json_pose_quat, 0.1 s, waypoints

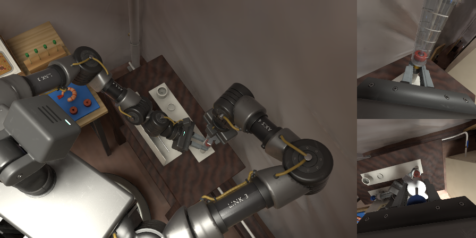R 477 -240 210, 0 0 -100, -37 -93 0, 41. L 474 -234 83, 30 -88 -38, -95 -32 0, 17. Base. Camera 70 -240 1248, 35 12 -93, 55 -83 10
{"right": {"position": [0.477, -0.240, 0.210], "rotation": [0.001, -0.982, 0.191, 0.000], "gripper": 0.041}, "left": {"position": [0.474, -0.234, 0.083], "rotation": [0.325, 0.673, -0.484, 0.455], "gripper": 0.017}, "base": [0.000, 0.000, 0.000]}

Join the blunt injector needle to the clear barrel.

{"right": {"position": [0.477, -0.241, 0.208], "rotation": [0.001, -0.802, 0.598, -0.002], "gripper": 0.031}, "left": {"position": [0.475, -0.234, 0.083], "rotation": [0.327, 0.674, -0.482, 0.454], "gripper": 0.000}}
